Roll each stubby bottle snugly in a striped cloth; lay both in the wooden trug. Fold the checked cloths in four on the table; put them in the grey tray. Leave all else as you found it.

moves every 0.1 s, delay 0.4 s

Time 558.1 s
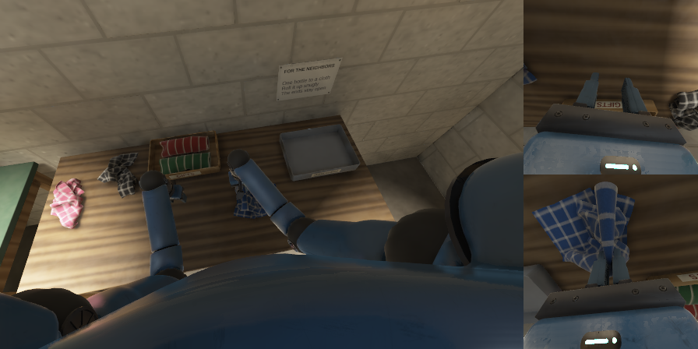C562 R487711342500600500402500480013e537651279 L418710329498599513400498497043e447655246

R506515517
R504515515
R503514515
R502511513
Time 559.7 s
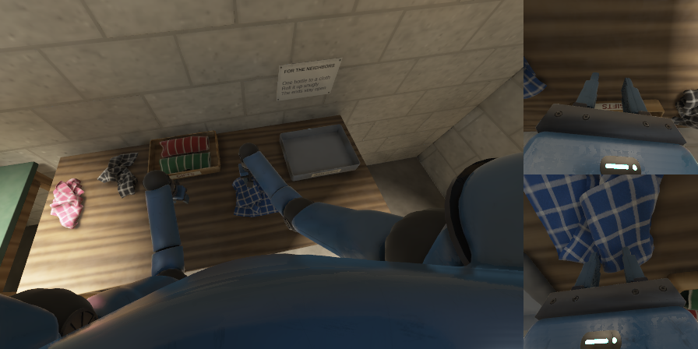C562 R494722358500600500403500476041e534645292 L422711328498599512400497505043e447656245

R510491493500487500500 L520503498498515500500
R512498492500484499500 L517502498499514500500
R513502491500483499500 L516502499499514500500
R513504489500483500500 L515502499499514500500
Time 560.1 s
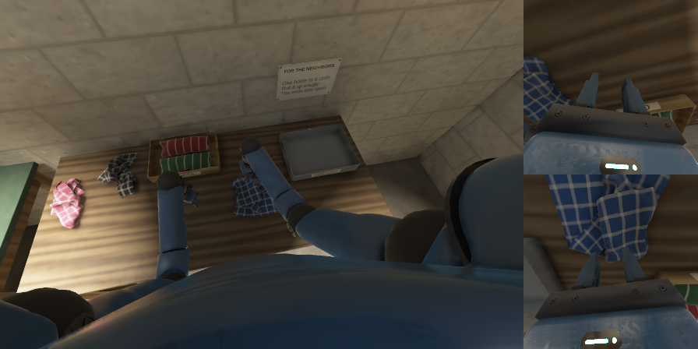C562 R496712356500600500407500463041e537648288 L432712326499600507404497529043e449656243

R514504489500483500500 L515502499499513500500
R514503490500483500500 L516502499499513500500
R513503490499483500500 L516502499499514500500
R513504490499482500500 L515502499499514500500
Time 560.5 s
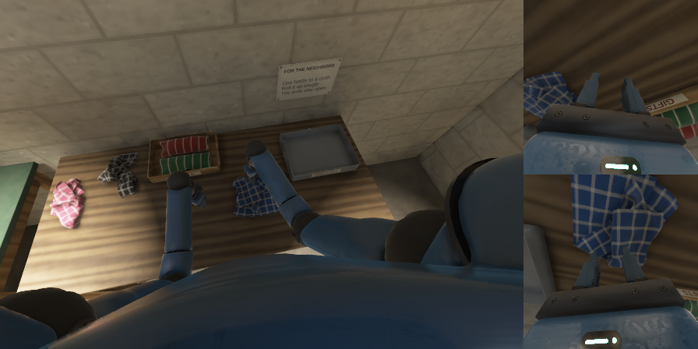C562 R502711352500600500419500441041e540650283 L440714325500600505413497550043e450656243

R513504490500482500500 L515502500499513500500
R513504490500483500500 L515502500499513500500
R513503490500483500500 L515502499499514500500
R514503490500483500500 L516502499499514500500
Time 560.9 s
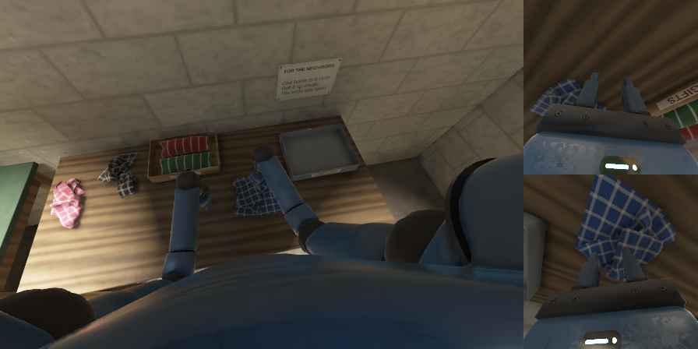C562 R508713348500600500438500422041e544653278 L447715325501600504426498567043e451656243

R514504490500483500500 L515502499499513500500
R513504490500483500500 L515502499499513500500
R513503490500483500500 L515502499500514500500
R513503491500483500500 L514502499500513500500
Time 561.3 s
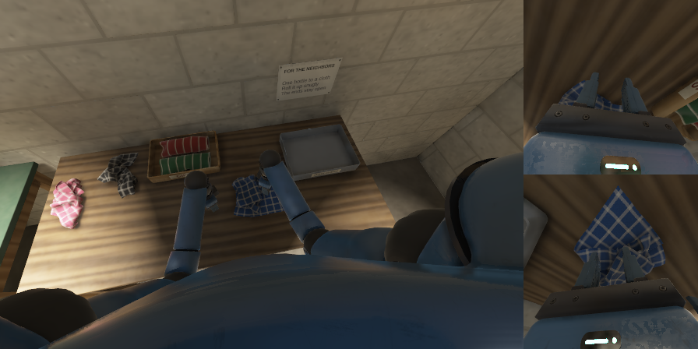C562 R514715343500600500461499408041e548654272 L454716325501600502442499581043e451656244

R512503491500484499500 L514503498499512500500
R509503493500489499500 L510502499499509500500
R505502495500493500500 L506500500499506500500
R502500498 L503500500
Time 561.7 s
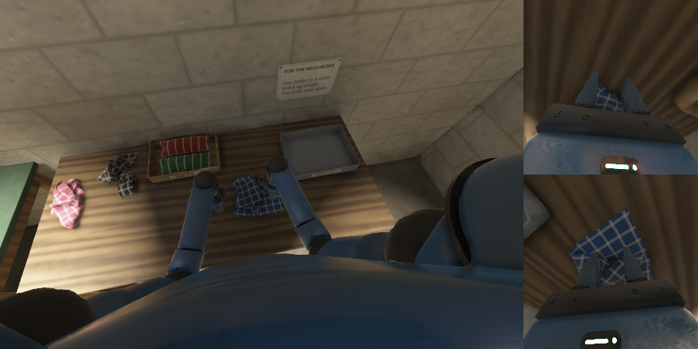C562 R520716339500600499487499401041e551656266 L460717325501600501460499592043e452656244

R501500499500499500500 L501500500
R500500500
hold
L500500500
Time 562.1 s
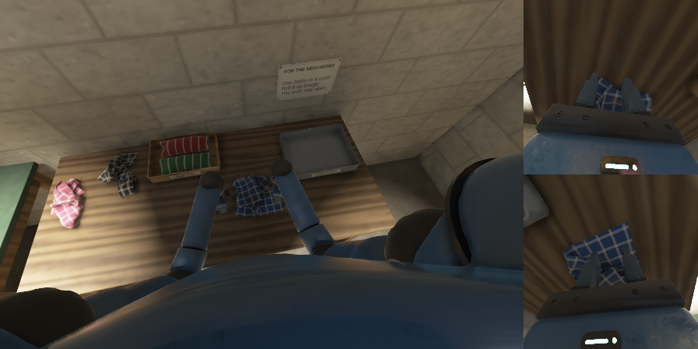C562 R523717336500600500503500400041e553656263 L464717324500600499472501596043e453656245

R501502498500499500500 L503502499501503500500
R502505497500497500500 L506506498501507500497
R503510495500495500500 L510510497500511500500
R503512494500494500497 L514513497500514500500
R503513494500494500500 L516515497500516500500
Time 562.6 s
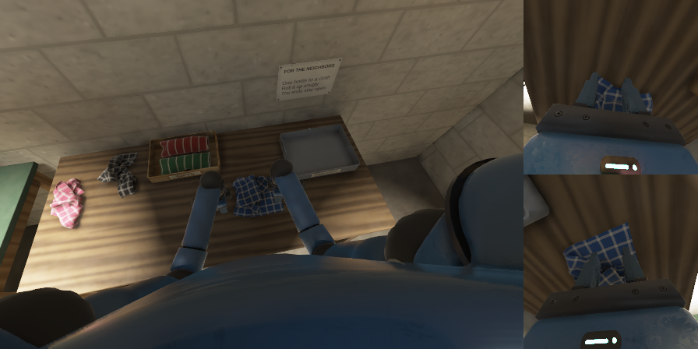C562 R523717336500600500503500400041e553656262 L464718324501600499472501596043e453656245

R504513494500494500500 L516515497500517500497
R504514494500493500500 L515515497500516500500
R503514494501494500500 L514515497500515500500
R502513495500496500500 L510515499500511500500
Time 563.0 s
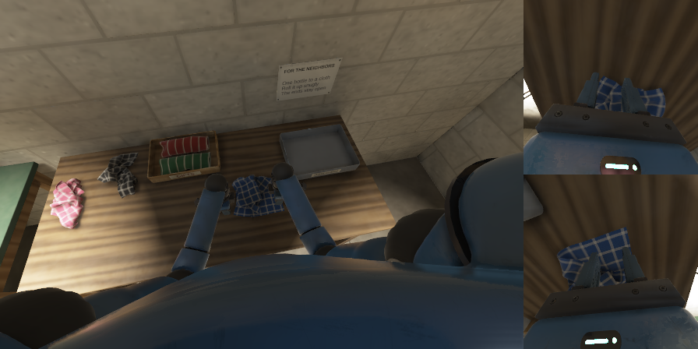C562 R524721334500600499510499400041e554656261 L469722323500600500487500599040e454656245

R501513497500497500500 L506514500500506499500
R501512500 L503512502
R500510500500500500497 L502509505
R500508500 L501506508501500500500
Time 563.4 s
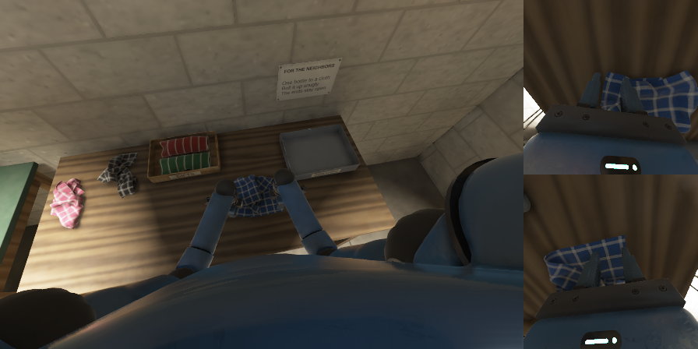C562 R526728332500600500519500402038e555656258 L476729322500600499512501599037e455655246

R500507500 L501503508
R500506500 L501503506
R500505500 L501503504
R500504499 L501503502
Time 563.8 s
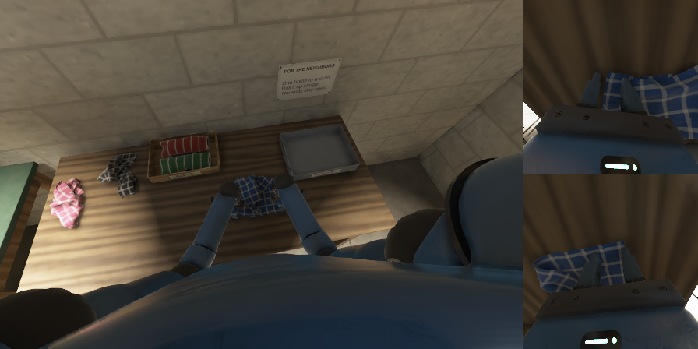C562 R526733331500600500522500402038e555656259 L478734323501600499517501598037e456655249

R500503500 L500504500
R500503500
hold
R500503500500500500494 L500504499499500500494
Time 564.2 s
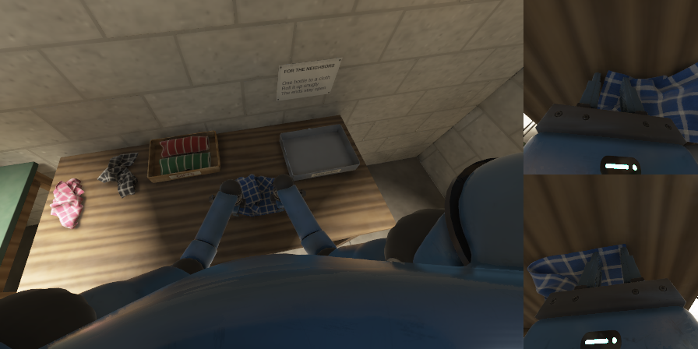C562 R526736331500600500522500402035e555656260 L478736326501600500518500598036e457654252

hold
hold
hold
hold
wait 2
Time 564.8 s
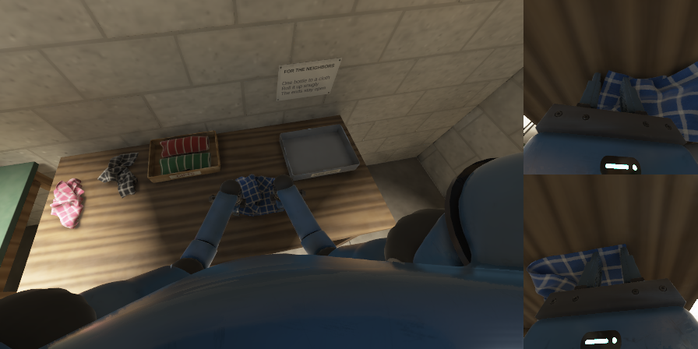C562 R526736332500600500522500402035e555656260 L478736327501600501518499598036e457654253

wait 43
R500503501500500500494 L499504500498500500494
R500503502 L500504501
R499503503 L500504502499500501494
R499503504500500500504 L500504503
R499503505500500500504 L500504503499500500494
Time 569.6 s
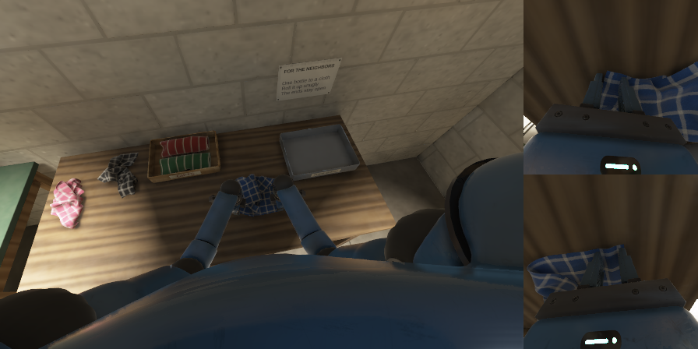C562 R526736332500600500522500402030e555656260 L478736327501600501518499598031e457654253

R499503505500500500504 L500504503
R500503504500500500504 L500504502499500500494
R500503504500500500504 L500504503
R500503504500500500504 L500504503499500500496
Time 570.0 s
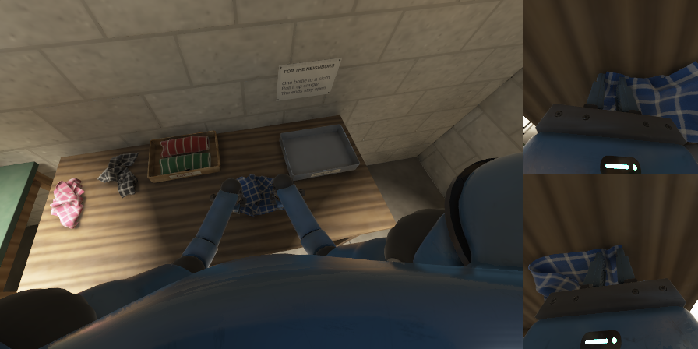C562 R526736332500600500522500402023e554656261 L478736328500600501518499598023e457654254

R499503505500500500504 L500504504
R499503504500500500504 L500504503499500500497
R500503504500500500504 L501504503
R500503504500500500504 L500504502
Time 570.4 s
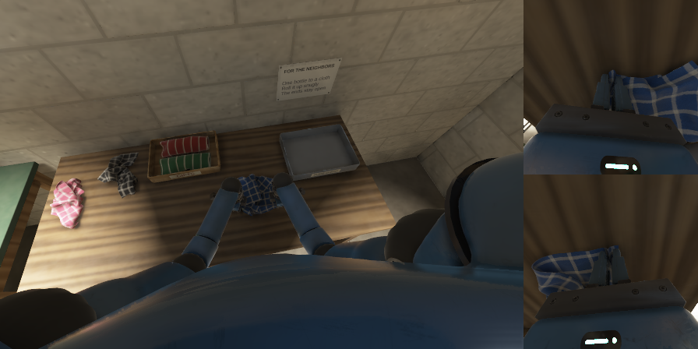C562 R526736334500600500522500402011e554656263 L478736329501600501518499598011e458654256

hold
L500504501
L500504501499500500504
hold
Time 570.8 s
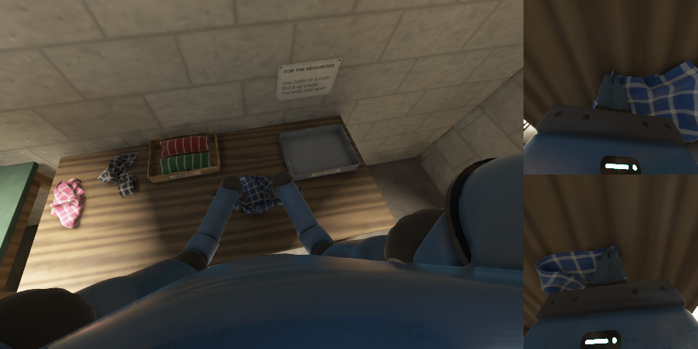C562 R525736335500600500522500402003e553656264 L479736331501600500518499598003e458653258

hold
R500503501
hold
hold
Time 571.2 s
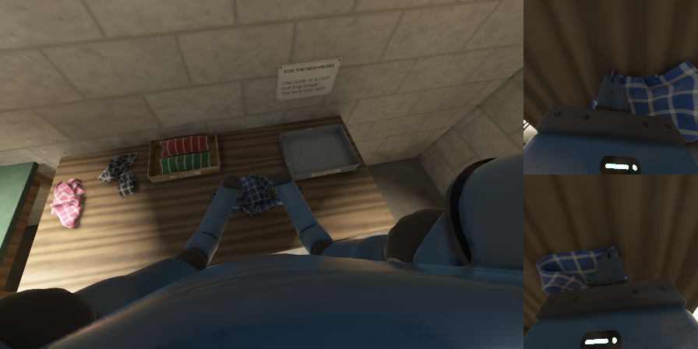C562 R525736336500600500522500402003e553656265 L479736331501600500518500598003e458653258

R500501501 L499502499500499500500
R500497501 L499498499500498500500
R501491501 L498492498499497500500
R501485501 L496486498500496500500
R502480500501500500500 L495481496501494501500
R502477499502500501500 L495477495502492501500
R502475499503501501500 L494474495503491500500
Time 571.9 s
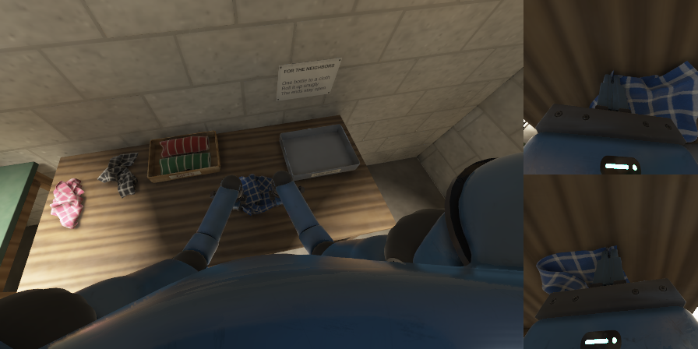C562 R525736335500600500522500402003e553656263 L479735330501600500517500599003e458653257

R502472500504501501500 L492473494504490500500
R502471500505500501500 L491471494506490500500
R502470501506500501500 L491470494507490501500
R502469501507501501500 L491469494507490501500
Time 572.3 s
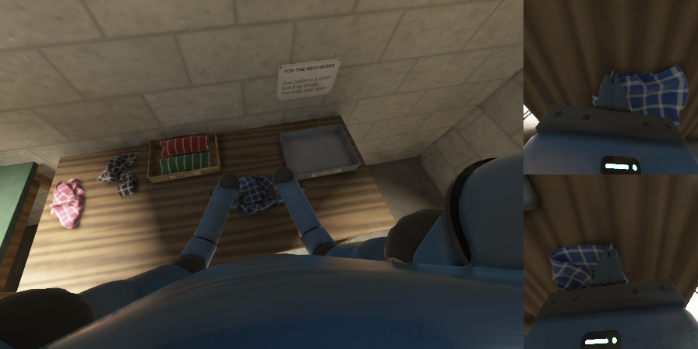C562 R526727335500600501522502402003e554656261 L477727329500600502508498600003e457654252

R501469501508501501500 L491469494507490501500
R500468502508500502500 L490468497507492501500
R497466504509500502500 L490466500508495501500
R495465505509500502500 L490465503510498502500
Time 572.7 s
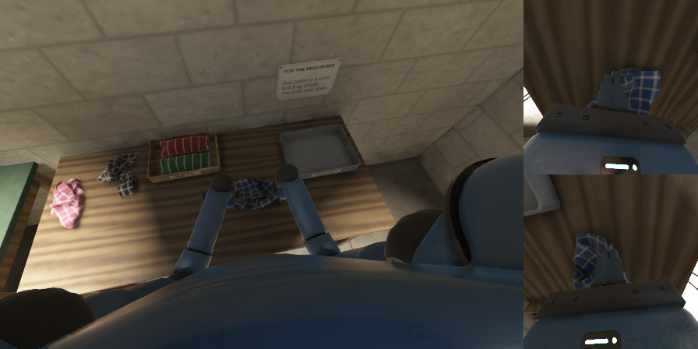C562 R527714336498600509521510403003e556657255 L473714326499599510492490599003e454656243

R493463506510500502500 L490464505510500502500
R493462506510500502500 L490462506510500502500
R493462506510500502500 L490462506510500502500
R493462507511500502500 L490463506511500502500
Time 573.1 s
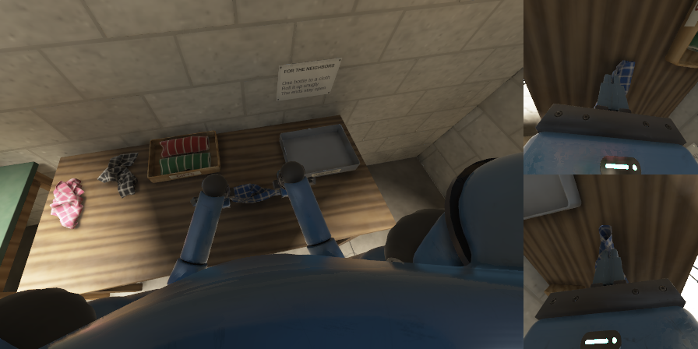C562 R527700337495597522520523405003e558657251 L469699325496598522481478596003e452657236

R493463507511500502500 L490463506511500502500
R492463508510500502500 L490462508510500502500
R492462509510500502500 L490462509510500503500
R491462510510500502500 L491462510510499503500
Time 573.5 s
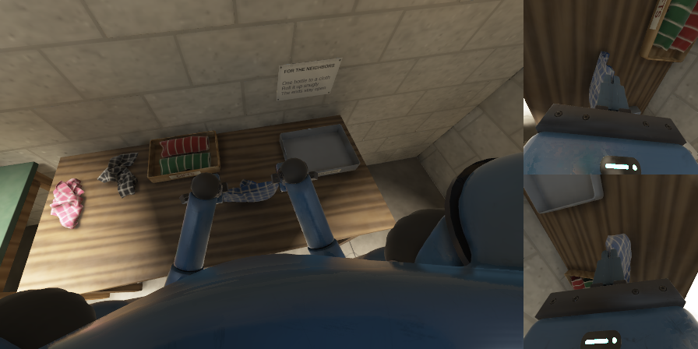C562 R524683339492593537519537409003e559656250 L464683327493593537482463591003e451657233

R491462510510500502500 L491462510510499502500
R491462510510500502500 L492462510510500502500
R492463510510500502500 L492463510510500502500
R493466509509500502500 L492466509509500502500
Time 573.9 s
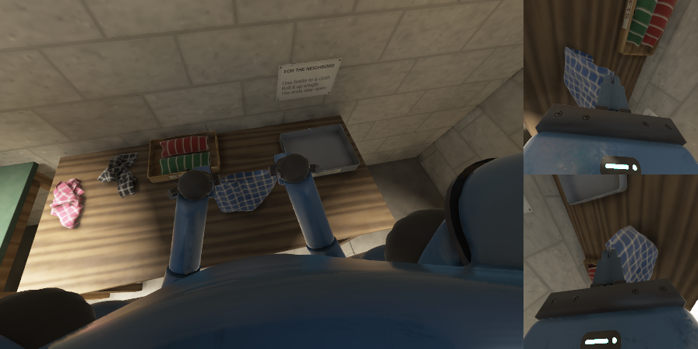C562 R520666343490585551517552416003e558657252 L460666331490585551483448584003e452657234

R494471507508500502500 L493471508508500502500
R495480505506500501500 L495480505506500501500
R497487503504500501500 L497487503504500500500
R499494501 L499494501
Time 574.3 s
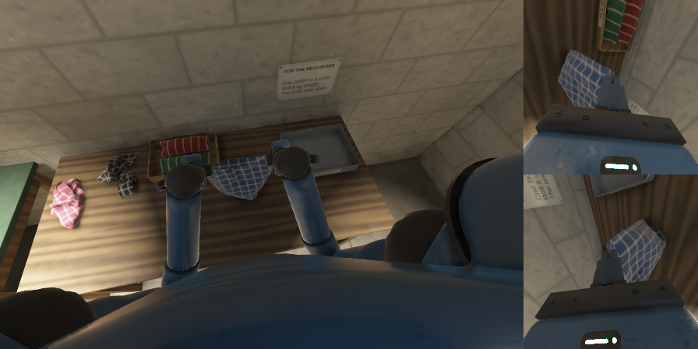C562 R516649347487576564515565425003e554656258 L456649335487576563484435575003e452656238

hold
R500500500
hold
hold
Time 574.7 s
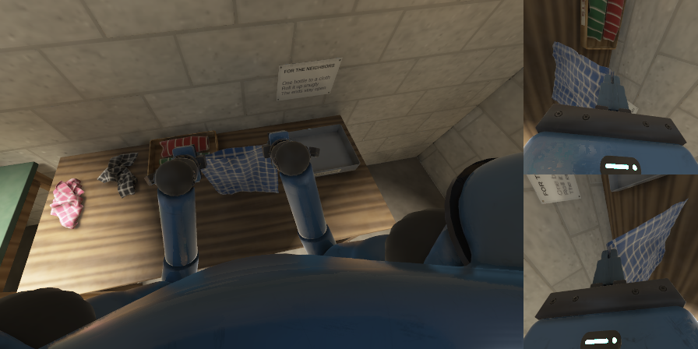C562 R514639350486570570514572432003e552656262 L454639337486570570486429569003e453656242

hold
hold
hold
hold
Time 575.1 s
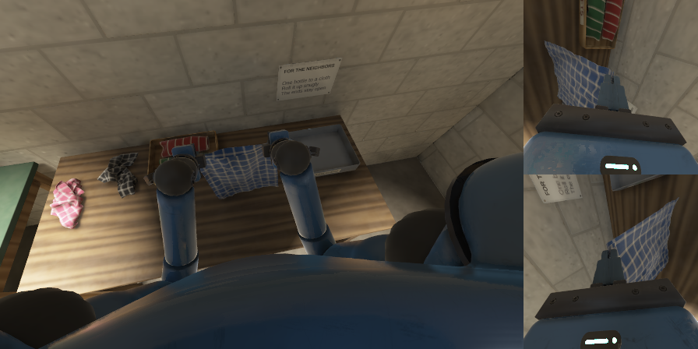C562 R514639350485570570514572432003e552656262 L454639338486570570486428568003e453656242

hold
hold
hold
L500499500
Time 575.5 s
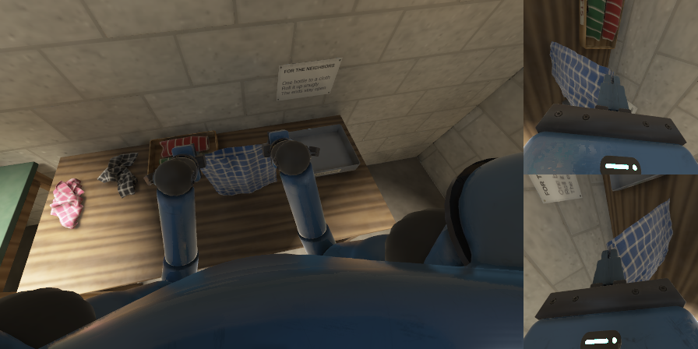C562 R514639350485570570514572432003e552656262 L454639338486570570486428568003e453656242

hold
hold
hold
B499500500
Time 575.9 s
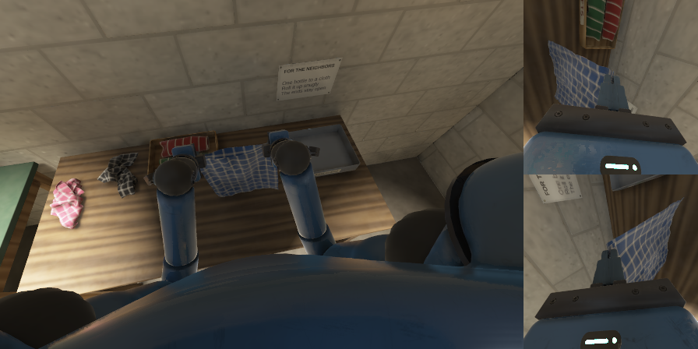C562 R514639350485570570514572432003e552656262 L454639338486570570486428568003e453656242

B495497500
B489493500
B482489500
B475486500
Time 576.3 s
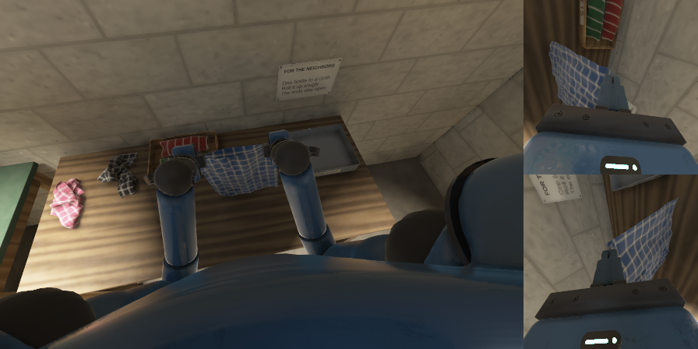C562 R514639350485570570514572432003e552656262 L454639338486570570486428568003e453656242

L504498496501500501500 B469482500
B464479500
B460477501
B456475501
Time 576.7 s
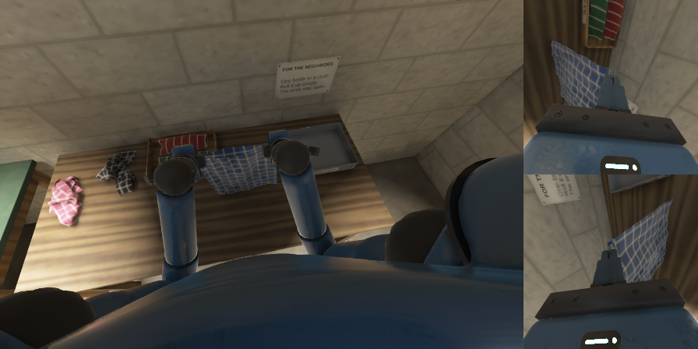C562 R515639349486570570514572432003e553656261 L454639337486570570485429569003e454656241

B454474500
B453473500
B452472500
B452472500
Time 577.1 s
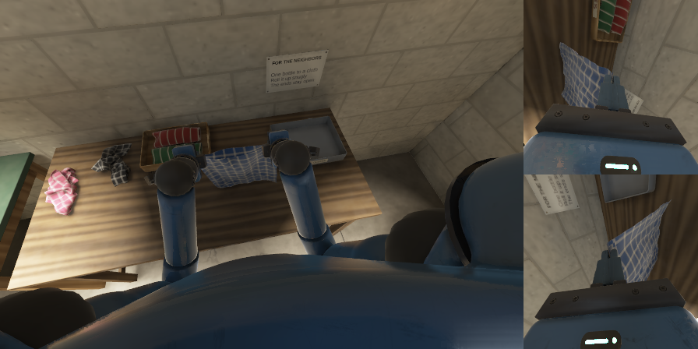C562 R514639350485570570514572432003e552656262 L454639338486569571486428568003e453656242

B453473500
B456475501
B459476501
L498500501 B464479500
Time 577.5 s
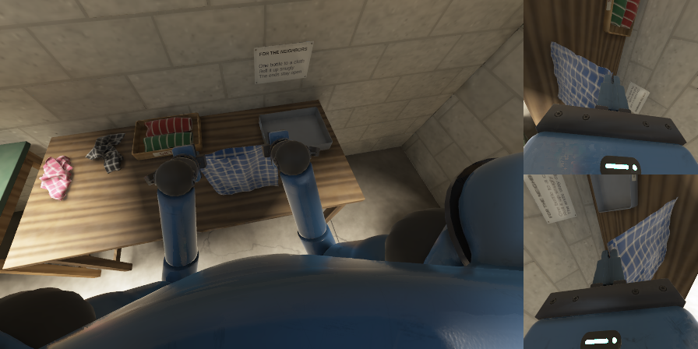C562 R514639350485570570514572432003e552656262 L454639338486569571486428568003e453656242

B469482500
B475485500
B480488500
B487493500
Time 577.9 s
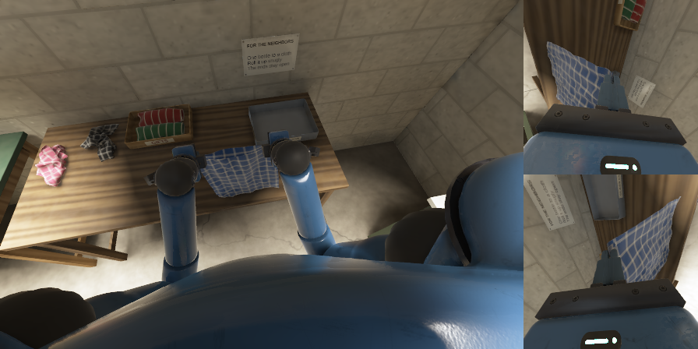C562 R514639350485569570514572432003e551656263 L453639338486569571486428568003e452656243

B494497500
hold
hold
hold
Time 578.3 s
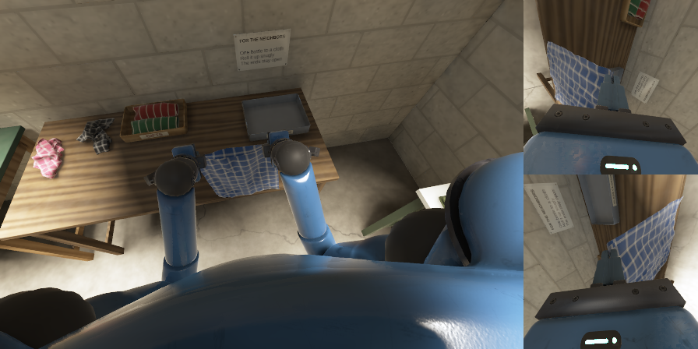C562 R514639350485569570514572432003e551656263 L453639338486569571486428568003e452656243

hold
hold
hold
hold
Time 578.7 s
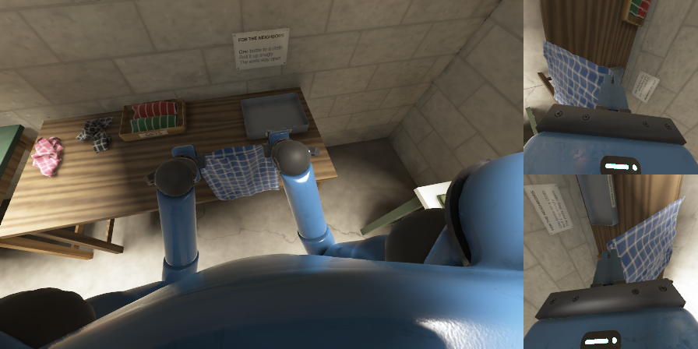C562 R514639350485570570514572432003e552656262 L454639338486569571486428568003e453656242

hold
hold
hold
hold
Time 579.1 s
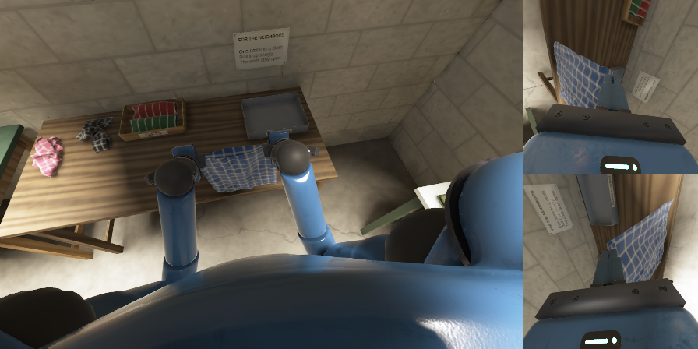C562 R514639350485570570514572432003e552656262 L453639338486569571486428568003e453656242

hold
hold
hold
hold
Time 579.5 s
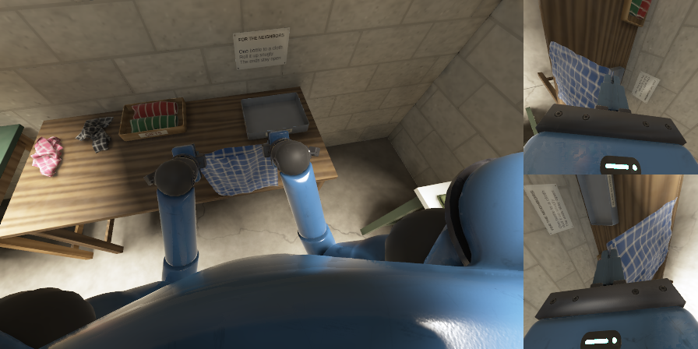C562 R514639350485570570514572432003e552656262 L454639338486569571486428568003e453656242

hold
hold
hold
hold
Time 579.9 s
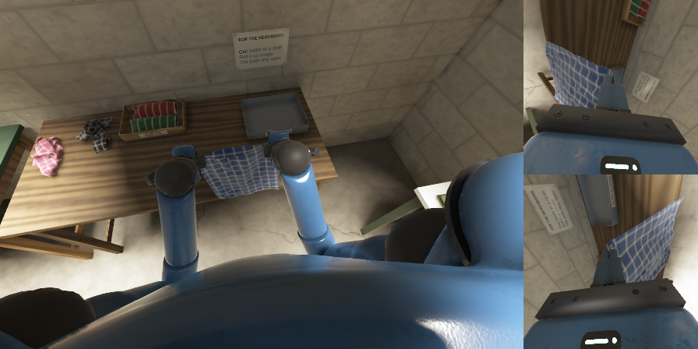C562 R514639350485570570514572432003e552656262 L453639338486569571486428568003e453656242

hold
hold
hold
hold
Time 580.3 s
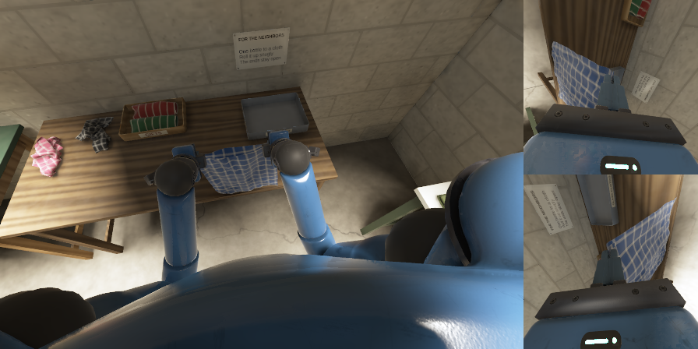C562 R514639350485570570514572432003e552656262 L454639338486569571486428568003e453656242

hold
hold
hold
hold
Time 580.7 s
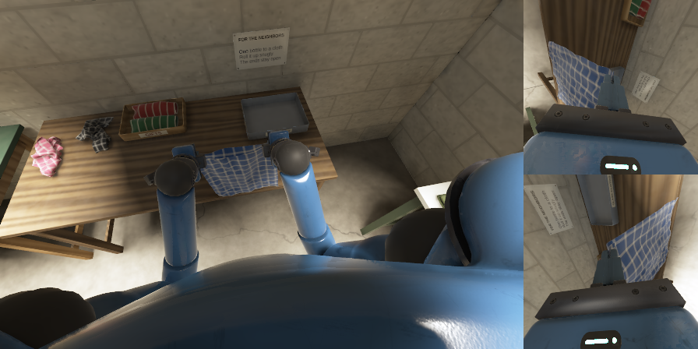C562 R514639350485570570514572432003e552656262 L454639338486569571486428568003e453656242

hold
hold
hold
hold
